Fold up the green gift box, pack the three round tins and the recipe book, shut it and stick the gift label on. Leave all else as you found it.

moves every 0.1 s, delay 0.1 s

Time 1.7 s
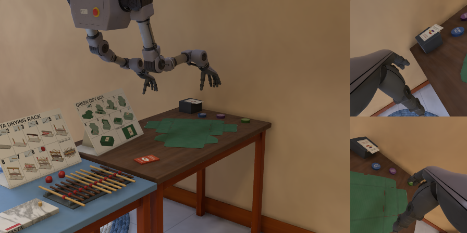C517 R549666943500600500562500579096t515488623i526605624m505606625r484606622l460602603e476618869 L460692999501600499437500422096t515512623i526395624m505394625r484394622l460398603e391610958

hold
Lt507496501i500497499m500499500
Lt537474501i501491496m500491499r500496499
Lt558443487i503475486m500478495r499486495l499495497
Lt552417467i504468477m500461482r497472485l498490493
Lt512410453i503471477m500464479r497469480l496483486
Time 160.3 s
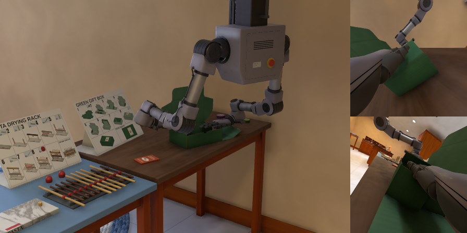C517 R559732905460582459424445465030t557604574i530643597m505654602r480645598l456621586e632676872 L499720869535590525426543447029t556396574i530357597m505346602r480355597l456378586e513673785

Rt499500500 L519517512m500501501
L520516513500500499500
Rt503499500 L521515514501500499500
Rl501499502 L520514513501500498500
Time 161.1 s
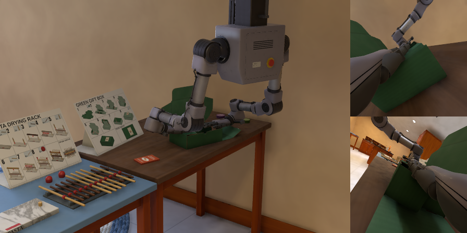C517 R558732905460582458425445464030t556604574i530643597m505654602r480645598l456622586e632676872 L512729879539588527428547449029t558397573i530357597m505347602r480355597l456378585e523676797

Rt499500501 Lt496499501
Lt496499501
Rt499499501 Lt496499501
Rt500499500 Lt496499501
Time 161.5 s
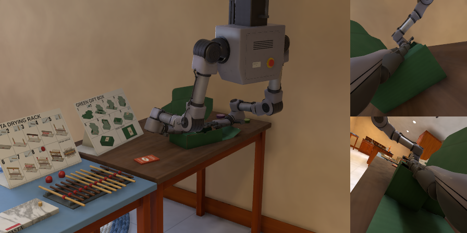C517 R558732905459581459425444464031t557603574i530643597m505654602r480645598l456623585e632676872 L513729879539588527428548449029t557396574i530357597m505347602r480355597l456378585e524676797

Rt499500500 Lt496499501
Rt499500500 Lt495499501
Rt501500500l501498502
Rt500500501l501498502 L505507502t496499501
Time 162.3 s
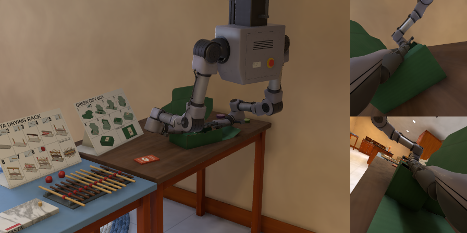C517 R558732905460581458425445465030t555604575i530643597m505654602r480645598l456621586e632676872 L513729879539588527428547449025t556396574i530360600m505352607r480359602l456380588e524676797

Rl501499501 Li499511509m500513509r501512509l502509508
Rt501499500l501499501 Li499511509m500513508r501512508l502509508
Rl501499502 Li499512508m500513507r501513507l502509507
Rt499500500l501499502 Li499512507m500514506r501513506l502510507
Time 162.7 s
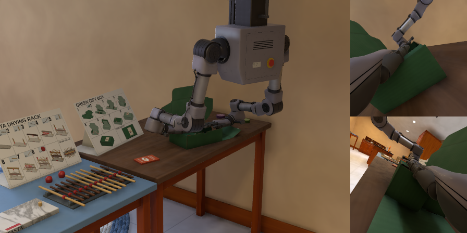C517 R558732905459581459425445465030t556604574i530643597m505654602r480645598l456622585e632676872 L513729879539588527428548449012t556396574i529371610m505368619r482374613l458387595e524676797

Rl501499502 Li499512507m500514506r501513506l502510506
Rt501499500l501499501 Li499513506m500514505r501513505l502510506
Rt501499500l501499501 Li499513505m500514504r501514504l502511505
Li499513504m500514503r501514503l502511505
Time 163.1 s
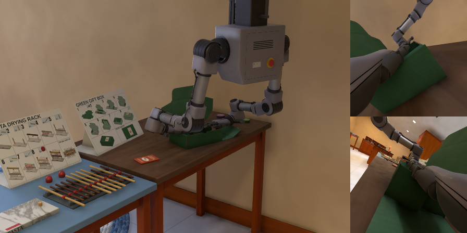C517 R558732905459582459425445464030t554604574i530643597m505654602r480645598l456623584e632676872 L513729879539588527428547449000t556396574i527385619m505385627r484390621l460398602e524676797

Rt504499501l501498503 Li499513503m500515502r501514503l502511504
hold
Rt503499501l501497503
Rt498500500
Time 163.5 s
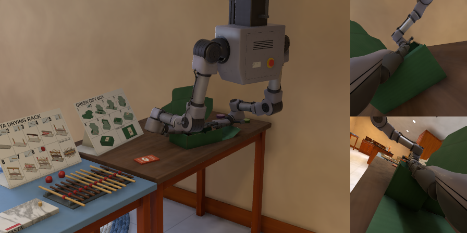C517 R558732905460582458425445464031t557603574i530643597m505654602r480645598l455623584e632676872 L513729879539588527428548450000t556396574i525401623m505402630r485404624l463410607e524676797

Rt497501500
Rt497501500l501498502
Rl501499502
Rt498500501
hold
Rl501499502
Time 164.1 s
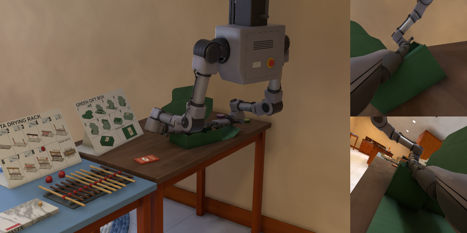C517 R558732905460581458425445465029t553604575i530643597m505654602r480645598l456621586e632676872 L513729879539588527428548450000t556396574i525403624m505404630r485405625l463411608e524676797

Rt501500500
hold
Rl501499501
Rl501499501
Rt499500500l501499501
Rl501498502
Rt500499500
Rt500499500l501498502
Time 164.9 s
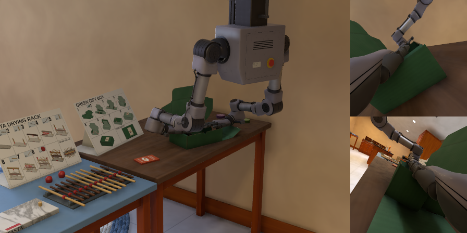C517 R558732905460582458425445465029t554605574i530643597m505654602r480645598l456622585e632676872 L513729879539588527428548450000t556396574i525403624m505404630r485405625l463411608e524676797

Rt501499500l501498502 Li499510502m500511500r500500499l502509502
Rt503499501l501498503 Li499512501m500506499r501508500l502511502
Rt505498501l501498503 Li499510502m500514499l502511502
Rt502499501 Li499512500m500514498l502511501
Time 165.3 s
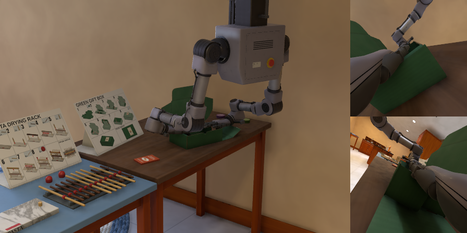C517 R558732905460582458425445465030t554604574i530643597m505654602r480645598l456621586e632676873 L513729879539588527428548450000t556396574i524411625m505411630r485409624l465418609e524676797

Rt498500500l501500501 Li499513499m500514498l502511500
Li499513499m500514497l502511500
Rl501500500 Li499513498m500514497l502511499
Rt501500500l501499501 Li499513497m500513496l502511499
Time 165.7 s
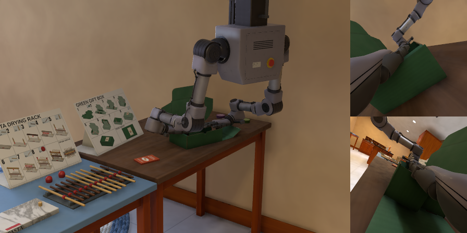C517 R558732905459582459425445464030t552604574i530643597m505654602r480645598l455623584e632676872 L513729879539588527428548450000t556396574i523426625m505426627r486413625l467429610e524676797

Rl501499501 Li499513497m500513496l502511498
Rt502499500l501499502 Li499512496m500513495l502511498
Rt500500501l501498502
Rl501498503
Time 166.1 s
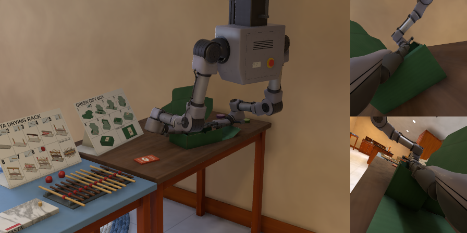C517 R558732905460582458425445464029t552605574i530643597m505654602r480645598l455624584e632676872 L513729879539588527428548450000t556396574i522441621m505441623r486413625l469441608e524676797

Rl501498503
Rt498500500l501498502
Rt497501500l501498502
R503499497l501498502
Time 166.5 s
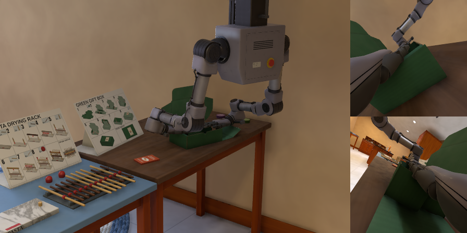C517 R558732905459582459425444464029t552605575i530643597m505654602r480645598l456623585e632676872 L513729879539588527428548450000t556396574i521443620m505444622r486413625l470443608e524676797

R503485497t500500499l501498502
R504476501500500499500t501500500l501499501
R506474507504500499500t504499500l500501499 Li499511494m500502499l500502499
R513478513509499497500 Lm500505497l501504499
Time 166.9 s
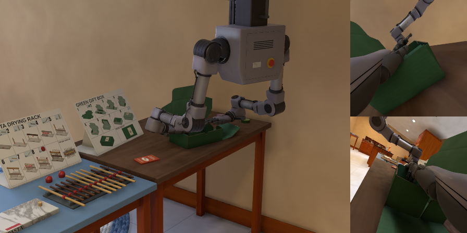C517 R559726905461582459424446464029t551605574i530643597m505654602r480645598l456620587e634676870 L513729879539588527428547449000t554396575i521443619m505444622r486413625l470444607e524676798

R522482521514499496500t503499500 Li499511494m500506497l501506498
R527487527516499495500 Li499511493
R530492530515500495500 Li499510493
R536496531510502495500t501500500 Li499510493
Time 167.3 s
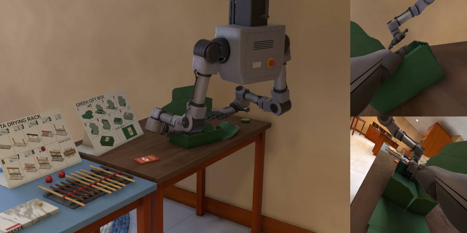C517 R568719914466591476421459454030t555604574i530643597m505654602r480645598l456622585e642675872 L513729879539588527428547449000t554395575i521455613m505450618r486413625l471450606e524676798

R544500531506505495500
R545503528503507495500
R538505521502507495500t501500500
R524513512503505494500
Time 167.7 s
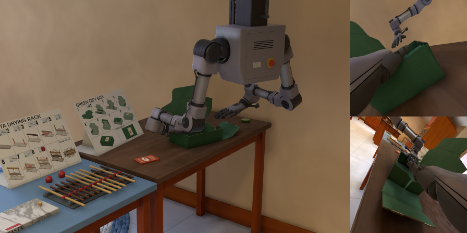C517 R585719926471595486416468457030t556604574i530643597m505654602r480645598l456622585e658670879 L513729879539588527428547449000t554395575i520461609m505450618r486413625l471450605e524676798

R512523505504502492500
R502530501504500492500
R499534500504500492500t498501500
R501532500503500494500
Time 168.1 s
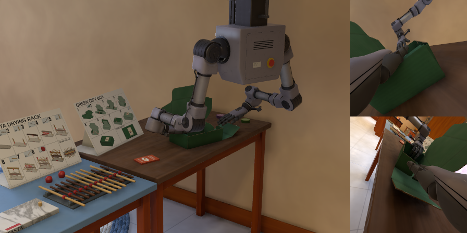C517 R589729929481598491412479458031t557603574i530643597m505654602r480645598l456622585e658670878 L513729880539588527428547449000t553395575i520461609m505450618r486413625l471450605e524676798

R500529499502500496500
R501523499t500499500
R500519500t501499500
R501517500t500499500
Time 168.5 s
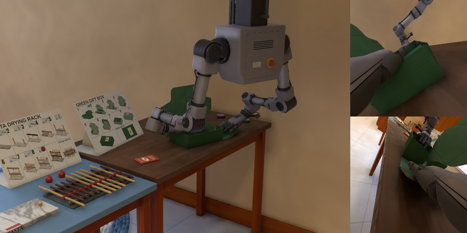C517 R589740929485599493411484458030t555604574i530643597m505654602r480645598l456622585e651673876 L513729880538588527428547449000t553395575i520461609m505450618r486413625l471450605e525676798

R501514500t500501500m500501499
R502511499i500500499
Ri500499501m500497503r500498502
Ri500497504m500496505
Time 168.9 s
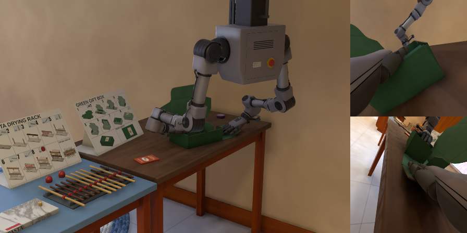C517 R589744929482598493411481458034t556604574i531646593m505659596r480648594l456622585e649673877 L513729880539588527428547449000t553395575i520461609m505450618r486413625l471450605e524676798

Ri500497504m500495506r500496504
Ri499496505m500494507r500496505
R501507498i499494506 L503504501
R501509499i499494506m500491510 L506501506500498500500
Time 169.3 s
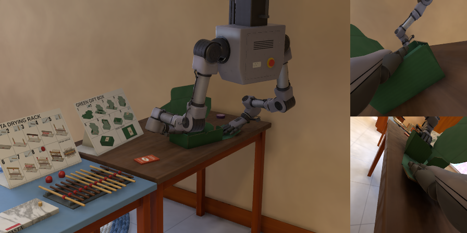C517 R589744929482598492411480458033t555604574i531646593m505658596r480647594l456622585e649673877 L513729880539588527428547449000t553395575i520461609m505450618r486413625l471450605e524676798

R502510499m500490511r501495506 L506498509499498501500
R502510499i499493509m500490512r501494507 L503497508498498504500i500505494
Ri499492510m500489512 L496495505495499509500
Rm500488513r501493508 L492493502491499513500i500506493
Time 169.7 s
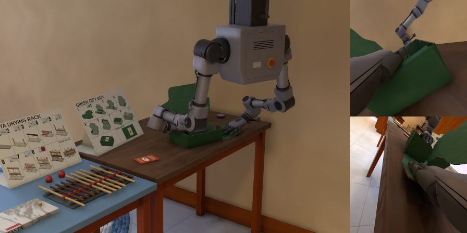C517 R589744929480598492412478458033t555604574i531646593m505658596r480648594l456622585e649673878 L515728883535590526428543446000t553395575i520463607m505450618r486413625l471450605e527676800

Ri499492509m500488514r501493508 L492493502491500513500i500507492
R503510498i499492510m500487514r501492509 L494496500494500508500i500508491
Ri499491510m500487515 L496499499497500504500i500508491
Rr501492509 Li500507491
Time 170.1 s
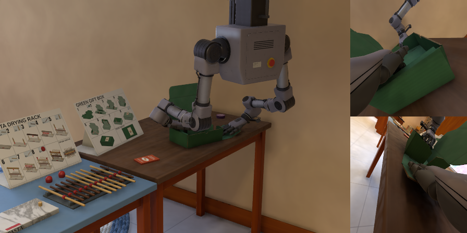C517 R589744929479598492412478457033t555604574i531646594m505657597r480647595l456622585e649673878 L512727883522596516423527442000t553395575i520467602m505450618r486413625l471450605e532676804

Ri499490510m500486515r501491510 Li500506493
R499500499500500500500i499490510m500486515 L499500499i500505494
Rm500485515r501491510 Li500504496
Ri499493507m500488512 Li500503498
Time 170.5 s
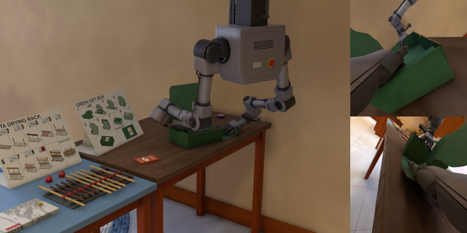C517 R588743929475596491414473457027t555604574i530640600m505651604r480641602l456622585e649672879 L512727884521597516423526442000t553395575i520468600m505450618r486413625l471450605e533676804

R501505499r501495505 Li500501500
Ri500497503m500492508r500498502 Li500499502
R502506499r500499501 L499500498i500498503
R504511498502501491500i500498502 L498500498i500497503
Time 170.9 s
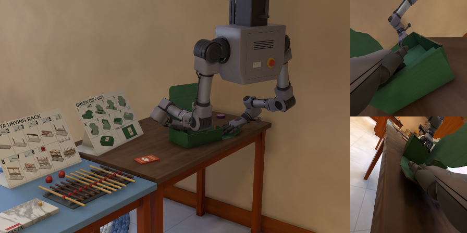C517 R588743929475596491414474457026t555604574i530639601m505651605r480640602l456622585e649672879 L512727884521597516423526442000t553395575i520467603m505450618r486413625l471450605e533676804

R507517498503502485500i500499502r500499500 L497499497i500498500
R507518497503502486500m500491509r500497503 Li500501497
Ri499495506r501495505 Li500504494
Ri499494507m500485515 L500505493502500496500i500508491
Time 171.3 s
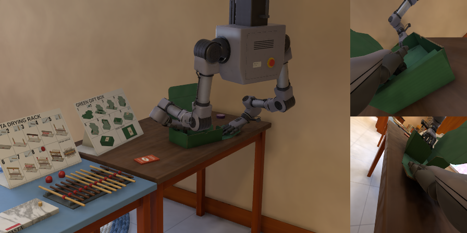C517 R590744929481598492412479458033t555604574i531646593m505658596r480647594l456622585e649673878 L512726884521596516423526442000t553395575i520463606m505450618r486413625l471450605e532676804

Rm500484516 L502510487506500491500
Rt500500501i499493508 L502513486508500489500i500507493
Ri499492509m500482518r501492509 L503511491507500491500i500506495
Rt500500501i499491510m500482519 L501510494505500494500i499506497
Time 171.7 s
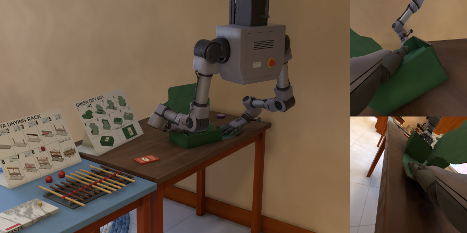C517 R589744929480598492412478458034t556604574i531646593m505658596r480647594l456622585e649673878 L514730881532592524426539445000t553395575i520467600m505450618r486413625l471450605e529677799

R503514496t501499500i499490511m500481519 L500512494i500505499
Rt501500500i499489512m500481520r501491510 L499514493501500498500i500503501
Rt499501500i498488512m500480520 Li500500503
Rt499501500i498488513m500479521r501491510 L499513493i500497503
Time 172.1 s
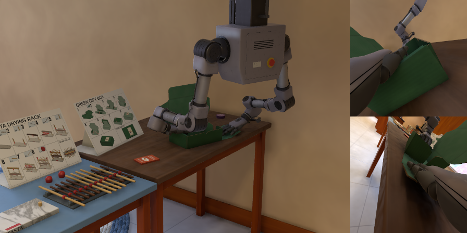C517 R589744930480598492412478457034t557603575i531646594m505657597r480647595l456622585e649672878 L514730882535590525428543446000t552395575i520469602m505450618r486413625l471450605e527676799

Rt499501500i498487513r501490511 Li500495502
R504515496503502488500t502499500i498488512m500479520r501490511
R504515496i498487513m500478521r501490511 Li500500497
Rt499500500m500477521r501489511 Li500502498
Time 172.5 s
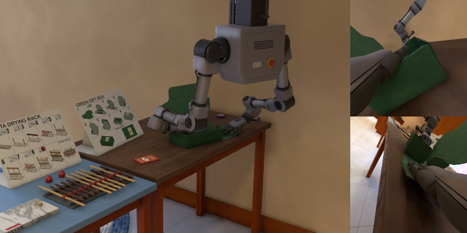C517 R589744929479597492412478457033t556604575i530645595m505657598r480646596l456622585e649672878 L514730882533591525428541445000t552395575i520465605m505450618r486413625l471450605e527676799

Rt499501500m500476522r501489511
Ri498487513m500476522
Ri498487513m500475522r501489511 L504507496
Rt501500500i498487513m500475522 L508502499i500501499
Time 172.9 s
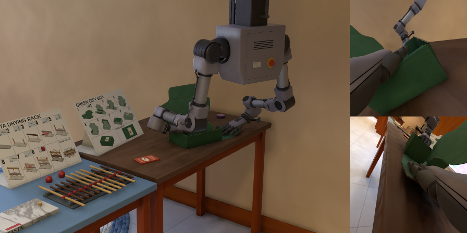C517 R589744929479597492412477457031t556604574i530644596m505656599r480645597l456622585e649672878 L514730882533591524428541445000t552395575i520466603m505450618r486413625l471450605e527676799

Rt499500500 L511495501
Rt499500500i498486513m500474522 L511487502
Rt498501500 L508479503
Rt500501500m500473523 L504475502i500499500
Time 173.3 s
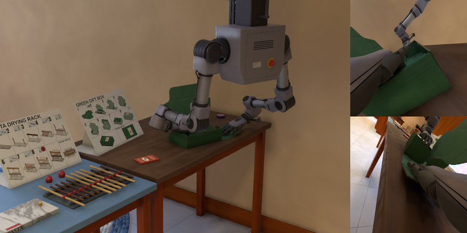C517 R589744929479597492412477458031t556603574i530644596m505655600r480645597l456622585e649673878 L517727883535590526428543446000t553395575i520467602m505450618r486413625l471450605e530677799

Rm500473522 L502481500
Ri498487513m500472522
hold
Rm500472522
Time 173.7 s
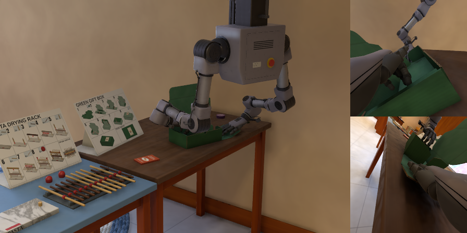C517 R589743929479597492412477457030t556604574i530643597m505654600r480644598l456622585e649672878 L518721883535590526428544446000t553395575i520466602m505450618r486413625l471450605e531677798

Rt499500500m500472523 Lt511505500i500499504m500497504r499494497l499495502
Lt522515504i501491508m500489505r499486498l498489503
Ri498487512 Lt522516504i501491508r499486498l498489503
Rm500471523r501491509 Lt522519505i501490508m500487505r499490499l498489502
Lt520524506i501490507m500487505r499493499l498489502
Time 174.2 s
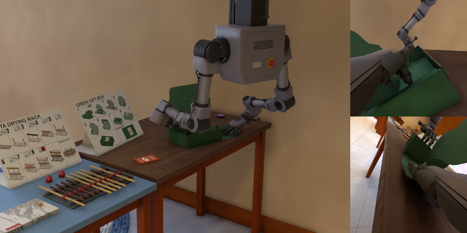C517 R589743929479597492412477457030t555604574i530643597m505655600r480644598l456622585e649672878 L518721883536590526428544446000t570406578i520460609m505442623r485401623l469441608e531677798

Lt519526505i501489506m500487504l498489501
L501500499t515523503i501489506m500486503r500496500l498489500
Lt514523499i501488505m500487502l498489500
Lt513523496i501488505m500488501l498489499
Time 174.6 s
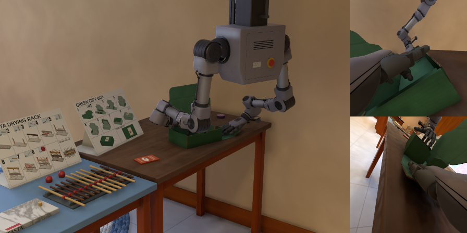C517 R589743929479597492412477457030t555604574i530643597m505654601r480644598l456622585e649672878 L518721883536590526428544446000t593434584i521447617m505426628r484394622l467428610e531677798

Lt511522495i501488504m500489500l498489498
Lt510524494i501487503m500490499l498489498
Rr501492508 Lt509527492i501487503m500490499l498491498
Lt507528491i501488502m500490498
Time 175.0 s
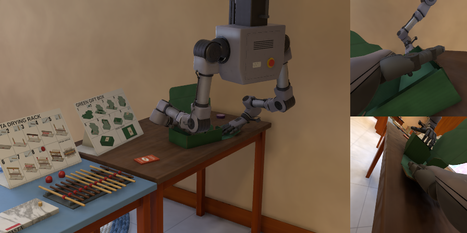C517 R589743929479597492412477457030t555604574i530643597m505654601r480644598l456622585e649672878 L518720883536590526428544446023t607460579i522432623m505412629r484393622l464414608e531677798

Lt505525491i501491501m500490498l499495499
L497501497497500503500t502523490i501493501m500490498
L494501496493500505500t501517492i500495501m500491498l499496499
Ri498488511 L491501495490500507500i500496501l499495498
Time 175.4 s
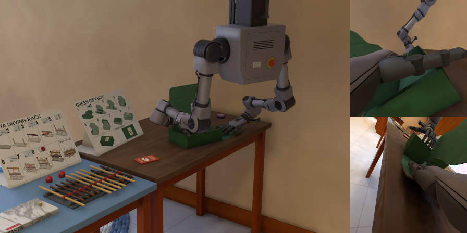C517 R589743929479597492412477457030t555604574i530643597m505655600r480644598l456622585e649672878 L517721883534590525428543446067t615492568i524419625m505399627r484393622l462406607e531677798

L490501495489500509500i500496501l499495498
L491502495490500508500i500496501l499496498
L493503496492500506500i500496501l499497498
Rr501493508 L495510496494500504500i500496500l499497498
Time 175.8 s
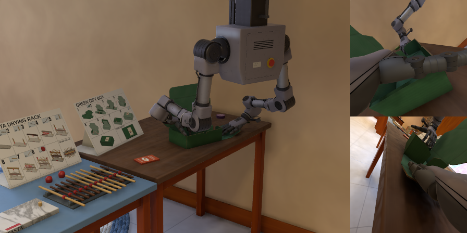C517 R589743929479597492412477457030t555604574i530643597m505655600r480644598l456622585e649672878 L513721881524596512424527441083t615501564i524413626m505394625r484393622l461401605e532677802

L498519497i500495500l500499500
Rm500470523r501493507 L500524498i500495500l500502501
Rt499500500r501491508 L501523499l500501501
Rt501500500 L501520499i500496500l500499499
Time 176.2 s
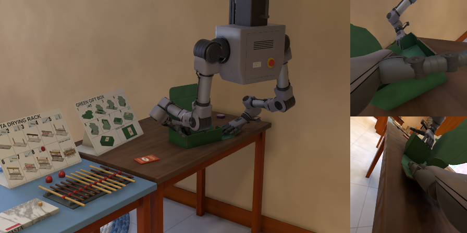C517 R589743929479597492412477458030t555604574i530643597m505655600r480645598l456622585e649672878 L512728880521597507423521440086t615502563i525407627m505394625r484393622l461399604e532676804

Rr501493507 L501517498i500496499l500498499
Rt501500500m500471523 L500514499i500495499l500499499
Rr501493507 L500513498i501495499
Rt499500500i498488512r501493507 L501513498i500499500m500502501
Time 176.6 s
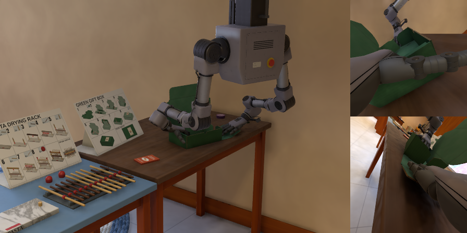C517 R589743929479597492412477457030t556604574i530643597m505654601r480644598l456622585e649672878 L511734880522597508423522440090t615502563i525402626m505392625r484393622l461400605e532676805

Lm500505502
Li500503501m500508503
Rr501493507 Li499505502m500509503
R506516496t499500500 Li499506502m500509503
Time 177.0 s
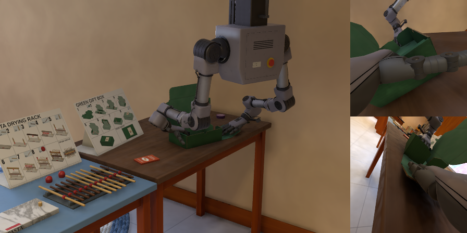C517 R589744929479597492412477457031t555604574i530644597m505655600r480644597l456622585e649672878 L511734881521597510422523441091t615502563i525400626m505391625r484393622l461401605e531676805

R507506498
R509493499t501500500
R511486500502498490500t501500500r501494506
R511485499500493495500i499494506r500499501
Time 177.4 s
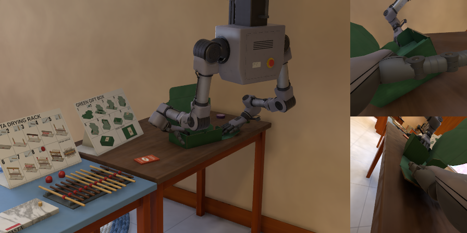C517 R589741929481598492412479458025t555604574i530638603m505649606r480640602l456622585e651672878 L511734881522597511422524442091t615502563i525401626m505392625r484393622l461401605e531676805

R504490495498491499500i500500499m500483512r500505496
R496496491497491501500i501509491m500492505r499506494
R485501485498493502500i501510489m499500500r499505494
R476503479499496501500i501509491m500503498
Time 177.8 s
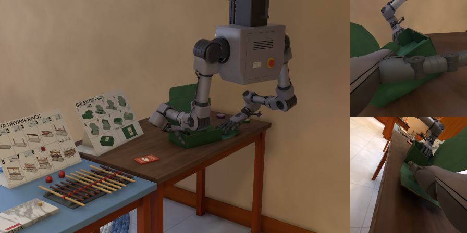C517 R590736928482598488417478449014t555604574i529634606m505630621r480642601l456622585e651672880 L511734881522597511423524441090t615502563i525401627m505393626r484393622l461401605e531676805

R473504477499498500500m500506496
R476503479499499500500m500507495
R481502481m500508495
R484501482m500513490
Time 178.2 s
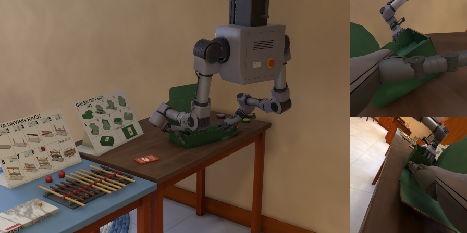C517 R580737920481597485419476446021t555604574i530643597m505636618r480644597l456622585e643675874 L511734881522597511423524441090t615502563i525401627m505392626r484393622l461401605e531676805

R488501485m500513488
R492501488m500511489
R496500492
R499500497i500501499m500503497
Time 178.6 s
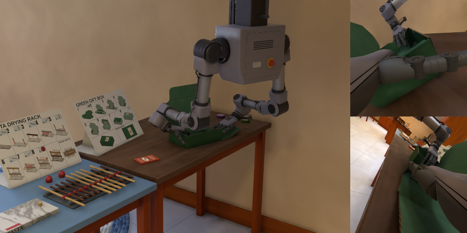C517 R575738913481597485419476446028t555604574i530643597m505650605r480644597l456622585e638676868 L511734881522597511423524441090t615502563i525401627m505392626r484393622l461401605e531676805

R507500505
R515499512
R525496522
R533493530
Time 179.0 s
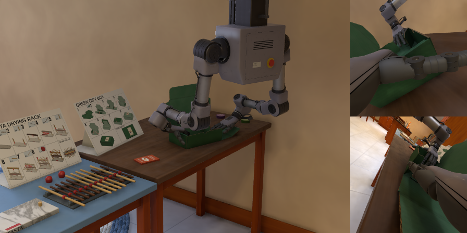C517 R576737915481597485419476446030t555604574i530644597m505653602r480644597l456622586e640676870 L511734881522597511423524441090t615502563i525401627m505392626r484393622l461401605e531676805

R536488535501502499500
R535483534502504497500
R537479533503506496500
R538479531503508496500
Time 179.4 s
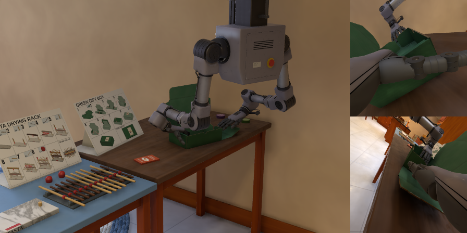C517 R590732928482597487417478448030t555604574i530644596m505653602r480644597l456622586e652671881 L511734881522597511423524441090t615502563i525401627m505392626r484393622l461400604e531676805

R543481528502512496500
R543484524502516495500
R530491514502512497500
R513497505501505499500
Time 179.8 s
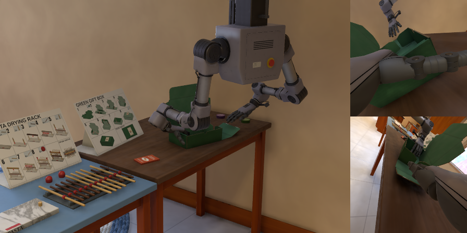C517 R607724941487599493409485462030t555604574i530644596m505653602r480644597l456622586e670662887 L511734881522597511423524441090t615502563i525401627m505392626r484393622l461400604e531676805

hold
hold
hold
hold
R514513509501500498500
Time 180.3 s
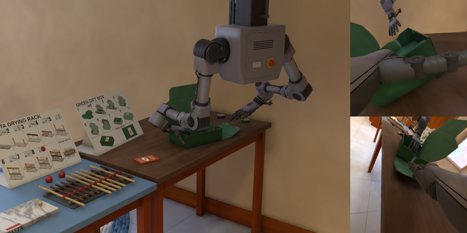C517 R610723942487599494407486466030t555604574i530644596m505653602r480644597l456622586e673659887 L511734881522597511423524441090t615502563i525402627m505392626r484393622l461400604e531676805

R525525517502500496500
R521534513
R506535503
R496528496
